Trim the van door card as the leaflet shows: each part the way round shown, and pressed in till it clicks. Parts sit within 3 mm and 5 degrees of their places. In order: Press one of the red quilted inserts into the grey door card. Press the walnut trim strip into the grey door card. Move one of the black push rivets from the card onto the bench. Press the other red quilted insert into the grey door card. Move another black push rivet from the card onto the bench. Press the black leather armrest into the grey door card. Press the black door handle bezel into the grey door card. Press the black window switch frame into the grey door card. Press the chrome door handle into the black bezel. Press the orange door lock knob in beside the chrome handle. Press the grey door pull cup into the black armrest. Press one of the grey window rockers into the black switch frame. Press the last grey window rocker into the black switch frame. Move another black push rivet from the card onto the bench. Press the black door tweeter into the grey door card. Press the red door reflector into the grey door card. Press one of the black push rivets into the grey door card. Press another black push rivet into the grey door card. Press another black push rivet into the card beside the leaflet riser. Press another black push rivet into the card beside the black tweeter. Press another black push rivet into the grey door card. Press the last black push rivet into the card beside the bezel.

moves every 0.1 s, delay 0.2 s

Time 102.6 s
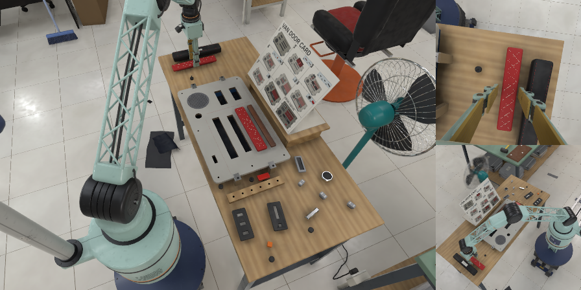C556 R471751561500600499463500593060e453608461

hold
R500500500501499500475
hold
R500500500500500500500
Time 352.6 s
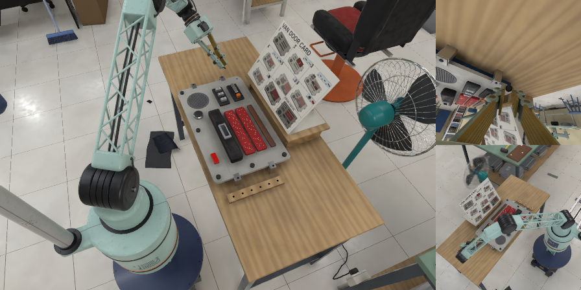C556 R511737536552571453568499574018e451615475

R510496491518522514500
R509496491519522512500
R510498490520522511500
R509497490522522509500
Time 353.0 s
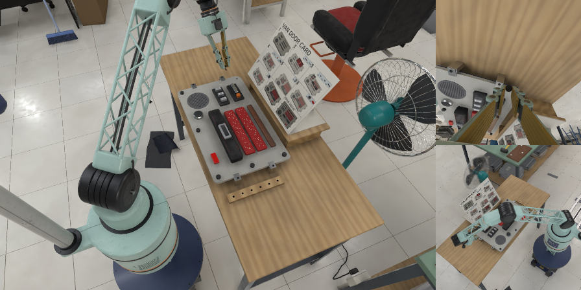C556 R515735532520591463590498544018e465604464

R510497490523521508500
R510497491523521506500
R511498490522522504500
R511498489522522501500
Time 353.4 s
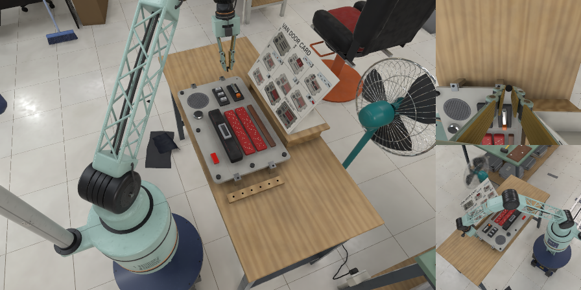C556 R519734528503599489599499513018e475588446

R512499489522521499500
R512499488522521497500
R513502487521520496500
R512505487517518496500
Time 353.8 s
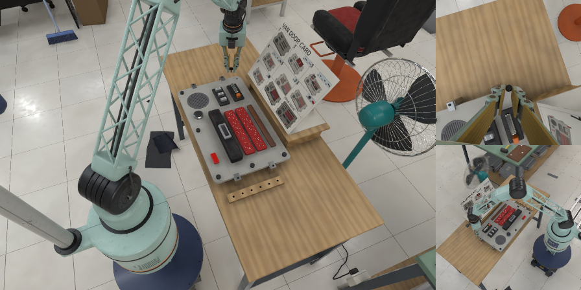C556 R524734524503599516599499485018e476574429

R511509489513514496500
R507513493507508497500
R504514497
R501511500
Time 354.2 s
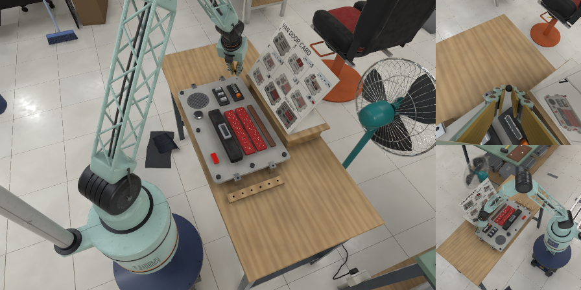C556 R528737519515592537592501462018e476570423

hold
hold
hold
R500501499
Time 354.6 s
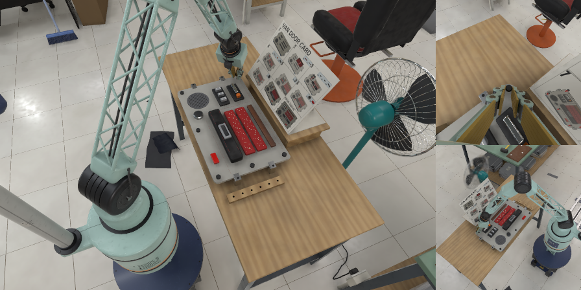C556 R529740519516591537592500461018e477571424

R500502498
R500504498500501500500
R500505499
R500506500
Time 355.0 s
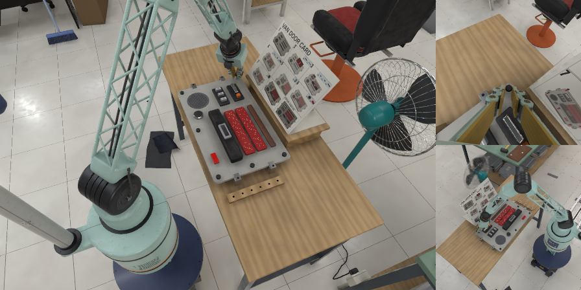C556 R529741518516591537592500461018e477571424

R500506500
R500505500
R500503500
hold
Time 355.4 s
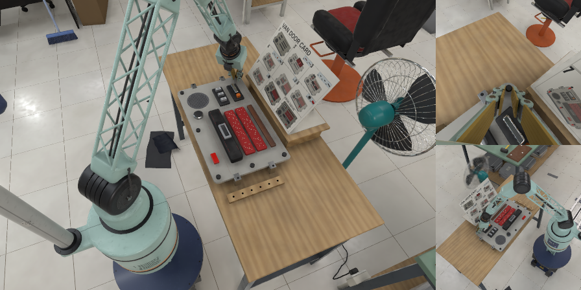C556 R529743518516591537592500460018e478572426

hold
hold
R500500500500500500515
R500500500500500500511
hold
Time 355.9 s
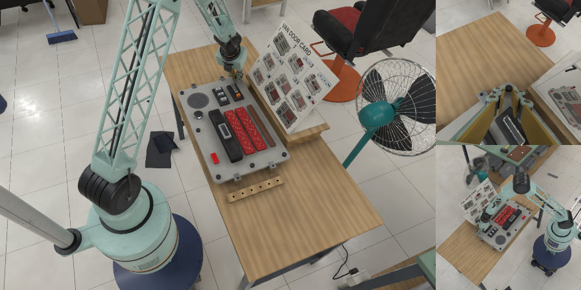C556 R529744518516591537592500460018e478573426

hold
hold
hold
R500493500
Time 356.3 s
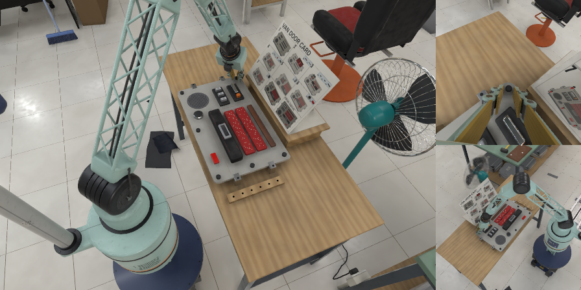C556 R529744518516591537592500460029e478573426

R500479500
R499473502496500502471
R501480504490500505500
R503488505484500507500
R504493505482500508500
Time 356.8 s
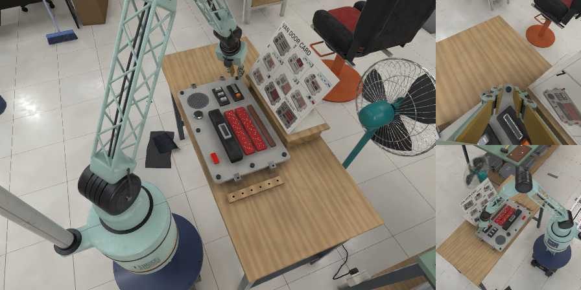C556 R529735519514593534592500460025e476570423

R504501507480500508500
R504510507481500507500
R502515505488500505500
R500513502495500502500
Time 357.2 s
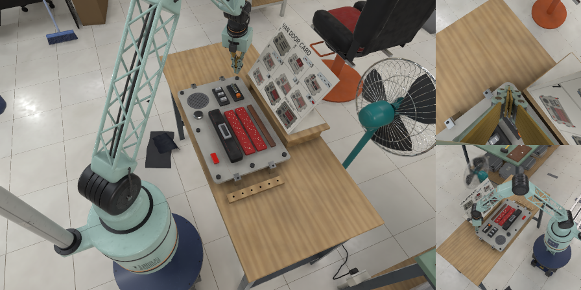C556 R530734521503600508592500460000e480580435

hold
R499502501500500500500
hold
R500501500
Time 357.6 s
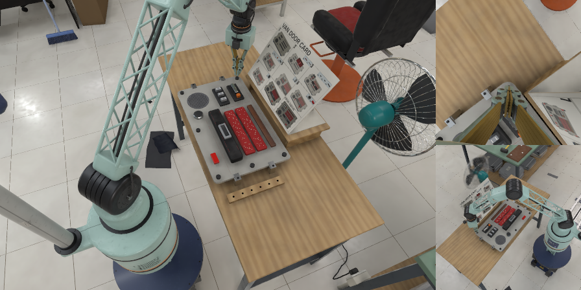C556 R530738522500600500592500460000e482585439

hold
hold
R501504500
R501508500
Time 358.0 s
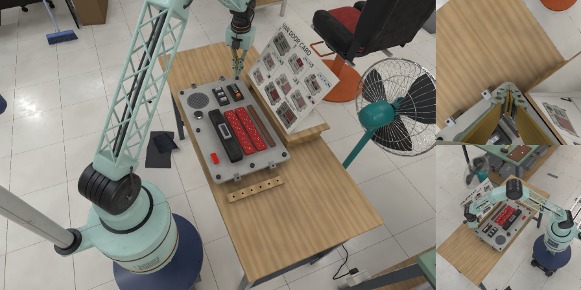C556 R530738522500600500592500460000e482585439

R501509500
R500506500
R500506500
R500507500
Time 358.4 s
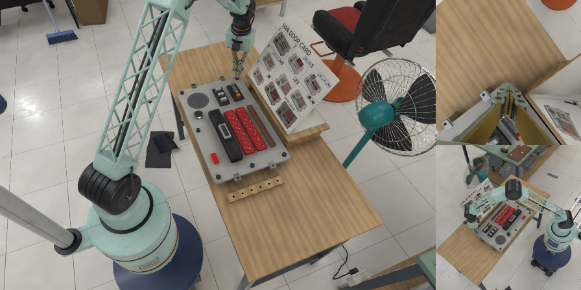C556 R531741522500600500592500460000e483586440

R500506500
R500504500
R500503500
hold
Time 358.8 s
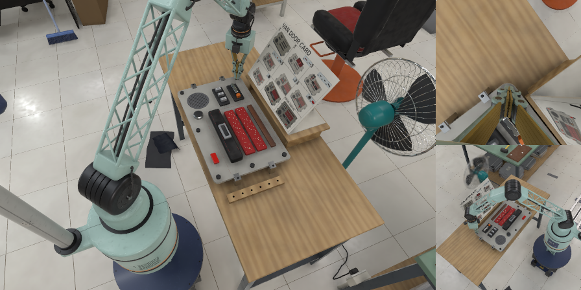C556 R531743522500600500592500460000e484587441

hold
R500490500
R500476500
R499459500
R498453500500500500540
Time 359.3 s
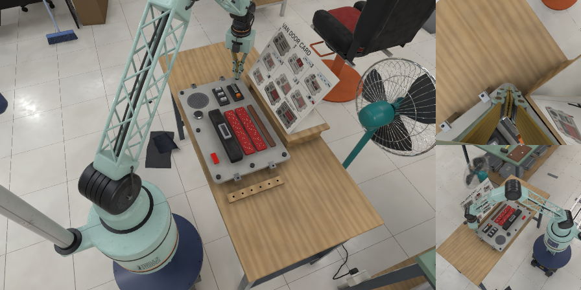C556 R531738522500600500592500460000e482585439

R496449499499500500540
R495448498499500500540
R494449498499500501540
R492449496499500501540
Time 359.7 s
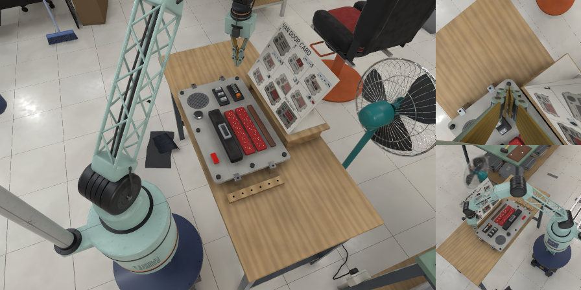C556 R529714521501600501592499460019e477576431

R487451495499500501540
R481454492499500501540
R471466489499500501540
R463483486499500501540
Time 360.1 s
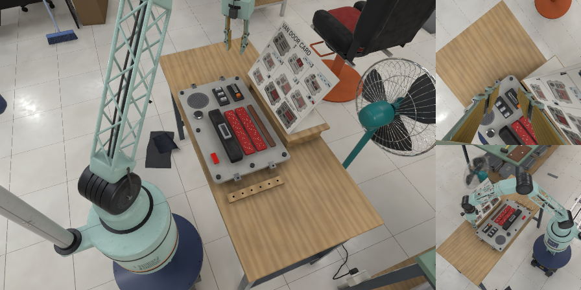C556 R524695519501600501592500460070e470567422

R467511488499500500536
R478534491
R488543496
R495537497
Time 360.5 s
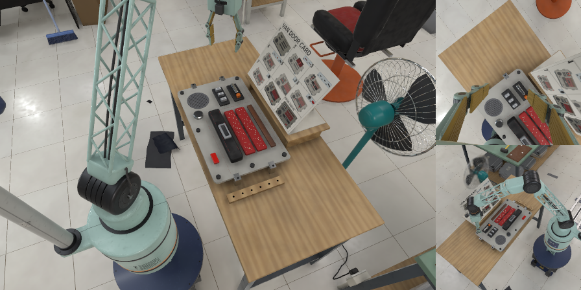C556 R510700514501600501592499460120e463562418

R499528499
R499520499
R499509500
hold
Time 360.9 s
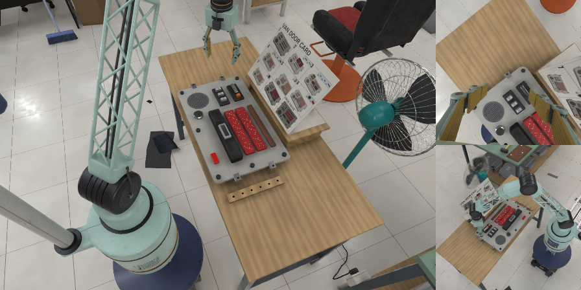C556 R509711513501600500592499460120e465565422

hold
hold
hold
hold
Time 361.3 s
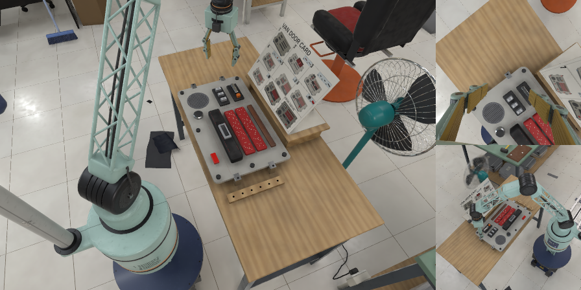C556 R509711513500600500592500460120e465566422

hold
hold
hold
hold
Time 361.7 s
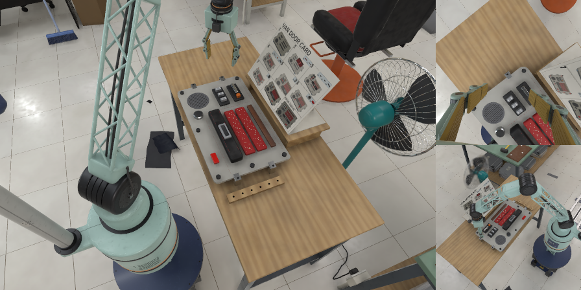C556 R509711513500600500592500460120e465565422

hold
hold
hold
hold
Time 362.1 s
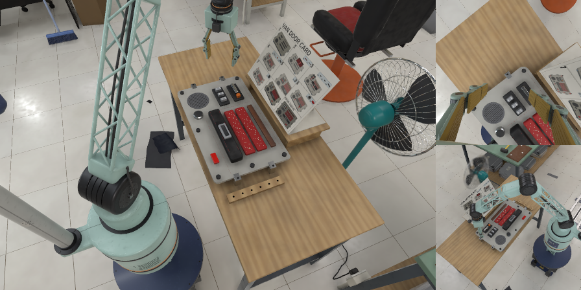C556 R509711513500600500592500460120e465565422

done
